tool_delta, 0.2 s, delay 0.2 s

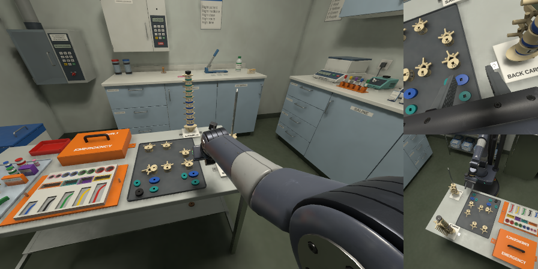R 12 414 488, -12 77 62, 98 -1 20, 54. Base. Head -12 32. Camera 540, 0 53 85, 100 0 0

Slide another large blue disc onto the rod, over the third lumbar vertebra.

R485408530500500501500
